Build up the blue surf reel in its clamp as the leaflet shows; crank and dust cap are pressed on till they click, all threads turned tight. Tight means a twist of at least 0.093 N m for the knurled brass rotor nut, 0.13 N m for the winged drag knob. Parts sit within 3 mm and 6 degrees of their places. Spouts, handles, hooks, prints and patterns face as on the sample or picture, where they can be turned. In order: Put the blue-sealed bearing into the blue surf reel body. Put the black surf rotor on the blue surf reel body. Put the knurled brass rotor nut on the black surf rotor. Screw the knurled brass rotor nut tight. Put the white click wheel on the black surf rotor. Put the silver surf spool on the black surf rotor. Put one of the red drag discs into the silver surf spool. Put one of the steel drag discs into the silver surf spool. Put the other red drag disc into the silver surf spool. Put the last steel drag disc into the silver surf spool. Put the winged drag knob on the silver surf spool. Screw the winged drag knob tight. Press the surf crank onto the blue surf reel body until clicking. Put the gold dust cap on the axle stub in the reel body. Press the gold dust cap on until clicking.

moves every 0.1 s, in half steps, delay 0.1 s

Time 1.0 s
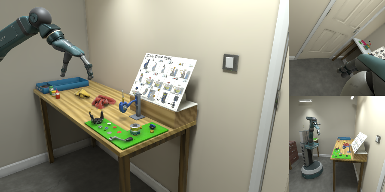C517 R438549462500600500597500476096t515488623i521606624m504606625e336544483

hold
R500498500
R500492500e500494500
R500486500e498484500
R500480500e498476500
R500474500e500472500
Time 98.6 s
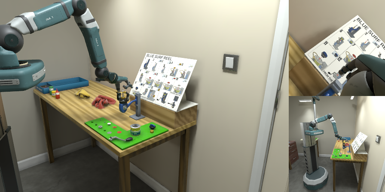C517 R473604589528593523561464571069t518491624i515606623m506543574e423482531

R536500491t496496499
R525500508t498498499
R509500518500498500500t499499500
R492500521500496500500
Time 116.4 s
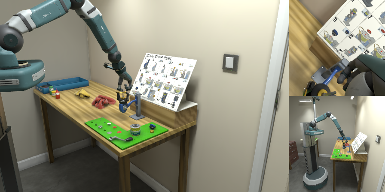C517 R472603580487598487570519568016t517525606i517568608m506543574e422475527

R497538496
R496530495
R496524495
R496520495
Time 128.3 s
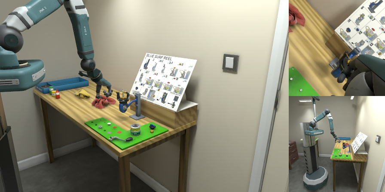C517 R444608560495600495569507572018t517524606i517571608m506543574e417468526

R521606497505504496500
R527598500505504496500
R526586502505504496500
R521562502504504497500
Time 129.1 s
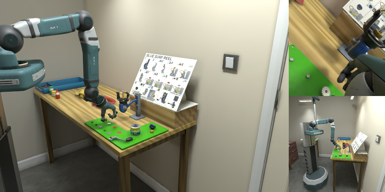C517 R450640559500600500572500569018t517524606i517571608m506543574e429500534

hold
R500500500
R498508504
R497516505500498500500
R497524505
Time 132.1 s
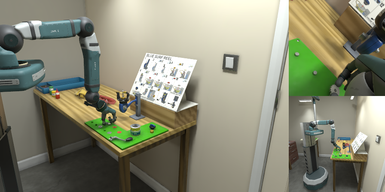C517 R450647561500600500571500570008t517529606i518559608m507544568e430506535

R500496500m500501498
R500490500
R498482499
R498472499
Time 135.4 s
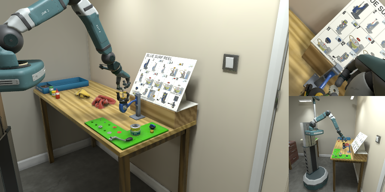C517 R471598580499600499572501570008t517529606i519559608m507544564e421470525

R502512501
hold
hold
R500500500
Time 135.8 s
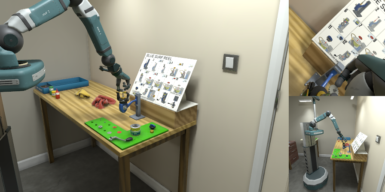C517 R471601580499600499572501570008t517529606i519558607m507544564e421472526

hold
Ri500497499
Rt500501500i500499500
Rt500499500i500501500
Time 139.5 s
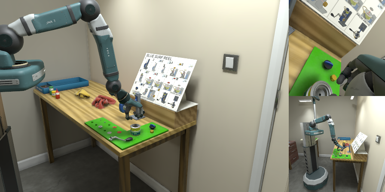C517 R490626531500600500592500538014t517527606i517567608m507544574e443488507

hold
Rt500499501i500501502m500500501
Rt501494509i499509511m499500512
Rt500481517i500523517m498514535
Rt500470516i504533514m499537547
Rt498469508i504526506m501558538
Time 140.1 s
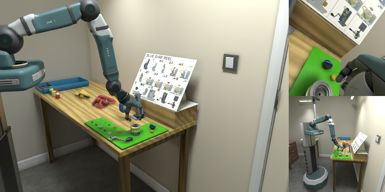C517 R490626531500600500592500539035t518515619i516584623m505548598e443488507

Rt499478501i506515500m501544518
Rt498490498i504505498m501527502
Rt499496499i503503499m501513499
hold
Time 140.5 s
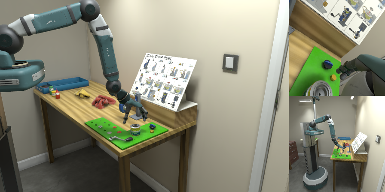C517 R490626531500600500592500539096t516489623i523604624m506600625e443488507

hold
Rm500501500
hold
R499504502t500512501i500484501m500488500
R500510504
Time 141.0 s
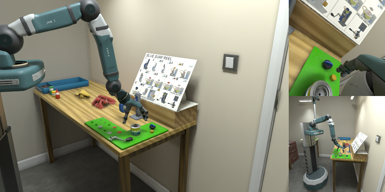C517 R490626531500600500592500539096t515488623i524606624m507606625e443488507

R501520507500498500500t500513501m500488500
R504530511t500505500m500495500
R502536510500498500500m500499500
R502536505t500501500m500498500
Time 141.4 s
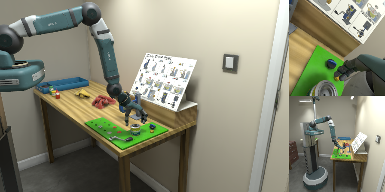C517 R490631532500600500592500540075t516502624i524590625m507593625e444492508

R499530502
R500524500
R500516500
hold
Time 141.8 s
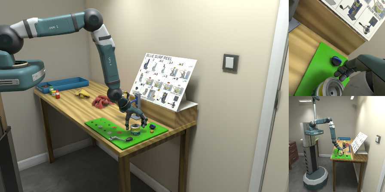C517 R490637533500600500592500540074t516502624i524590625m507591625e446499509

hold
Rt500505500i500494500m500495500
hold
Rt500505500i500494500m500495500
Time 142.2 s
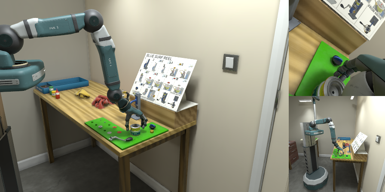C517 R490638533500600500592500540069t516504624i524587625m507589625e446500509

Rt500505500i500494500m500495500
Rt500505500i500495500m500495500
Ri500495500m500495500
Rt500504500i500495500m500495500
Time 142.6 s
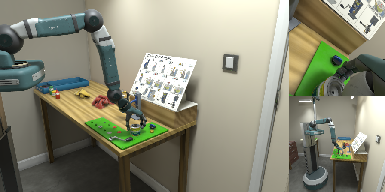C517 R490638533500600500592500540057t516510624i524580625m506583625e446499509

Rt500504500i500495500m500495500
Rt500504500i500495500m500495500
Rt500504500i500496500m500495500
Rt500504500i500499500m500495500
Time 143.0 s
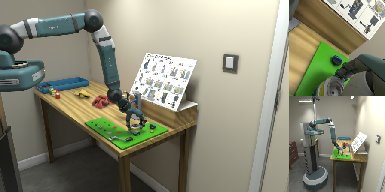C517 R490638533500600500592500540047t516514624i524575625m506577625e446499509

Rt500499500i500501500m500495500
Rt500503500i500499500m500499500
Rt500509499i500496500m500497499
Rt500515498i500494499m500495498
Ri499494499
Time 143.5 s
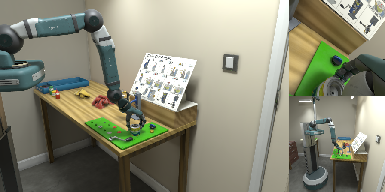C517 R490638533500600500592500540046t516514624i524575625m506575626e446499509

Rt501514498i499492499m500492498
hold
hold
R500494500
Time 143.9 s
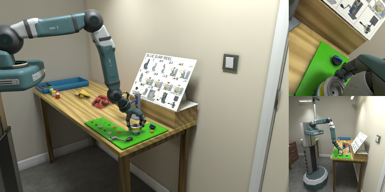C517 R490638533500600500592500540043t515516624i524574625m507575625e446499509

R500486500
R500478500
R497470501
R495452511500496500500
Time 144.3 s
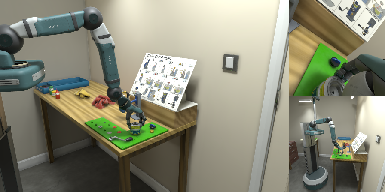C517 R490634533500600500592500540043t515516624i524574625m507575625e445497509

R491434522500494500500
R486418536500492500500
R481410546500490500500
R479406550500488500500
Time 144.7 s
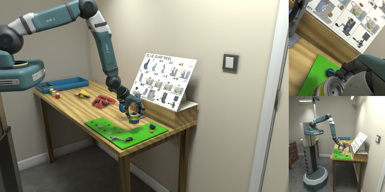C517 R488620539500600500590500544043t515516624i524574626m507575625e441485510

R478406552500488500500
R478408552500488500500
R479408554499488502500
R476412560499488502500
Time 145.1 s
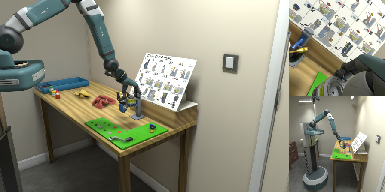C517 R483600549501600500585499552043t515516624i524574626m507575625e430469512

R471418566500486500500
R466434577500484500500
R460450587500482500500
R459474589500482500500
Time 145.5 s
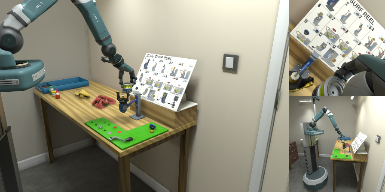C517 R477584564500600500579500561043t515516624i524574626m507575625e419458513

R461490581500484500500
R469500561500488500500
R478504538500492500500
R490502520
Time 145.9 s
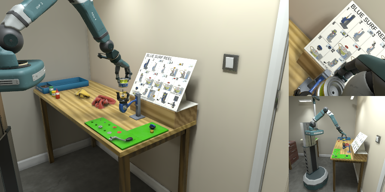C517 R470582578500600500572500570043t515516624i524574626m507575625e414458518

R496500507
hold
hold
R500508500
R502518501
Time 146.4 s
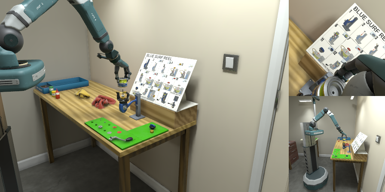C517 R470582580500600500571500570043t515516624i524574626m507575625e414459520

R502526501
R500532500
R500532500
R500526500500502500500
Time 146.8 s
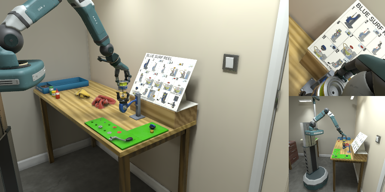C517 R470587580500600500571500570043t515516624i524574626m507575625e416462522

R500522500
R500520500500500500500
R500520500
R500520500
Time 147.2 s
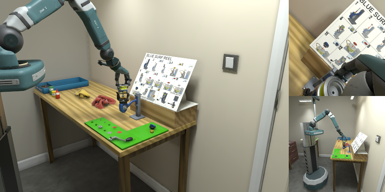C517 R470593580500600500572500570043t515516624i524574626m507575625e418466524

R501524498
R501528498
R500526500
R500522500
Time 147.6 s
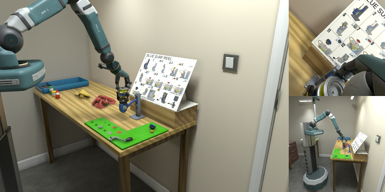C517 R470598580500600500571500570043t516516624i524574626m507574625e420470526

R500512500
hold
R500500500
hold
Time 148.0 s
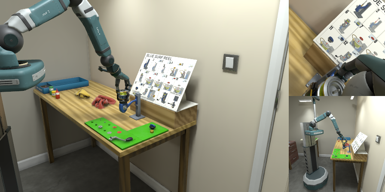C517 R470601580500600500571500570043t516516624i524574626m507574625e421472527

hold
hold
Rt501510499i499494499m500494499
Rt500503500i500498500m500498500
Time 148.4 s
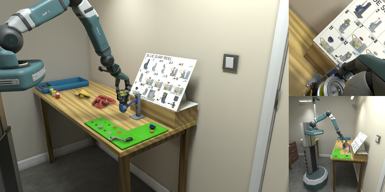C517 R470601580500600500571500570043t516516624i524574626m507574625e421472527

Rt500499500i500501500m500501500
Rt500497500i500503500m500503500
Rt500495500i500505500m500505500
Rt500491500i500512500m500511500
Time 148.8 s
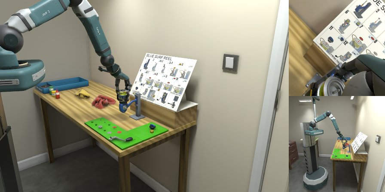C517 R470601580500600500571500570046t515514624i524575626m507575626e421472527

Rt500494500i500509500m500508500
Rt500498500m500505499
hold
hold
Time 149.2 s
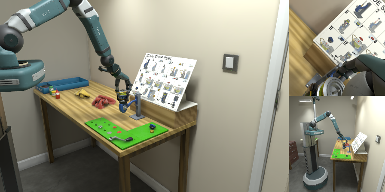C517 R470601580500600500571500570062t516509624i524585626m507585625e421472527

Rt499500500
R500490500
R500476500
R498462499
R498456499
R500460500
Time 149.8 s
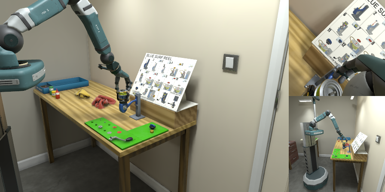C517 R470597580500600500571500570062t515508624i524585626m507585625e419469525

R500470500
R500482500
hold
hold
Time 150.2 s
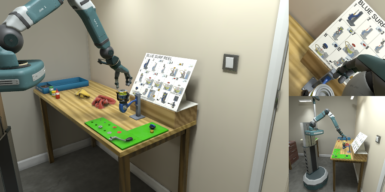C517 R470590580500600500571500570062t515508624i524585626m507585625e417464523

hold
Rt500499500i499501500m500499500
Rt500495501i498506501m499489498
Rt500488500i495513500m498467479
Rt501483499i494517498m499461461
